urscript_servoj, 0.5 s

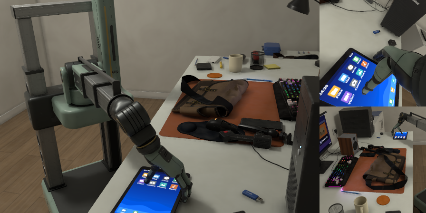R joints 6 96 151 153 23 -80 -47, 782 2 29, -17 -6 -98, 73 66 -17, 96, tips 15 -12 123, 21 106 124, 4 106 125, -13 107 122. Torso joints 418. Camera 1449 -370 602, -81 44 -39, 49 87 -4
servoj([0.1006, 1.6669, 0.151, 0.153, 0.3952, -1.3919, -0.8252])
rq_move(0)
set_thumb([0.015, -0.012, 0.123])
set_index([0.021, 0.106, 0.124])
set_middle([0.004, 0.106, 0.125])
set_ring([-0.013, 0.107, 0.122])
set_torso([0.418])

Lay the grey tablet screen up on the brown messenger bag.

servoj([0.1029, 1.6595, 0.150, 0.152, 0.3941, -1.3881, -0.8299])
set_middle([0.004, 0.106, 0.126])
